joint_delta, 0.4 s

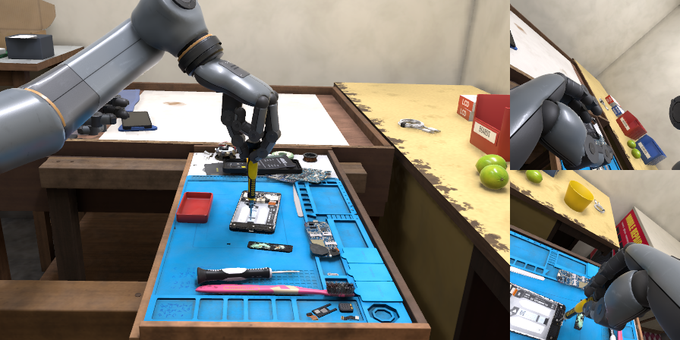R joints 58 23 -39 76 12 -100 78, 718 -149 134, 6 -4 -100, 75 -66 8, 3, tips 17 35 123, 24 57 125, 6 54 125, -14 43 56. L joints 121 14 -127 114 -145 100 60, 549 23 159, 89 -45 -2, -45 -89 -5, 43, tips 17 -17 124, 26 -76 125, 6 -76 125, -13 -40 67. Torso joints 496. Camera 451 -746 353, 39 85 -36, 91 -40 3

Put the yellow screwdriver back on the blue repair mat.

R375643573714668678164497t501511496i500493498m500495498r500500500 L500501500500500500500500t500500500i500500500m500500500r500500500
